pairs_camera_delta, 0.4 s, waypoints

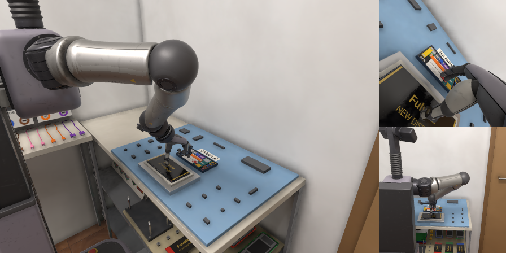R -43 112 818, 1 91 40, 78 -26 56, 74, tips 13 -4 104, 20 82 105, 6 83 105, -8 34 55. Base. Camera 486, -2 -92 -40

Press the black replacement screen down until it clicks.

position x=+1 y=+14 z=+6 grip=+1 index index_x=+0 index_y=+0 index_z=+0 middle middle_x=+0 middle_y=+0 middle_z=+0 ring ring_x=+0 ring_y=+0 ring_z=+0 | base forward=+0 left=+0 turn_left=+0.0
